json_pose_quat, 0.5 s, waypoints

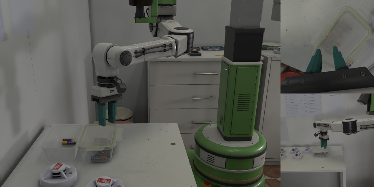R 560 582 96, 4 7 -100, 68 73 8, 32. Camera 447 1468 478, 0 -95 -31, -100 1 -1
{"arm": {"position": [0.560, 0.582, 0.096], "rotation": [0.005, 0.363, 0.931, 0.041], "gripper": 0.032}}

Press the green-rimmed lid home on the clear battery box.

{"arm": {"position": [0.579, 0.620, 0.075], "rotation": [0.001, 0.359, 0.929, 0.086], "gripper": 0.000}}
